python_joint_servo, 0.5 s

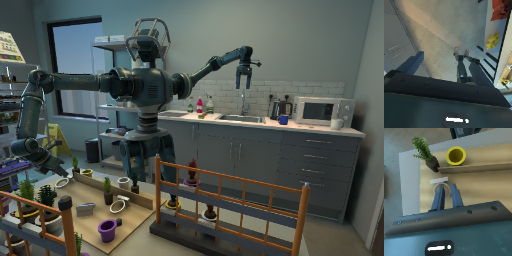R joints 76 106 -130 87 123 -70 -157, 80 -515 82, -28 54 -79, 89 46 0, 17. L joints -21 125 33 89 122 -97 18, 419 405 485, 0 0 -100, 0 -100 0, 110. Torso joints 484. Base. Camera 1038 -670 482, -68 70 -22, 71 70 3
right.servo_j([1.335, 1.850, -2.269, 1.523, 2.145, -1.230, -2.741])
right.gripper.move(0.017)
left.servo_j([-0.365, 2.173, 0.576, 1.562, 2.131, -1.695, 0.309])
left.gripper.move(0.110)
torso.move(0.484)
base.move(0.000, 0.000, 0.000)

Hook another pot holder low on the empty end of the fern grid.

right.servo_j([1.347, 1.657, -2.538, 1.399, 2.395, -1.043, -2.895])
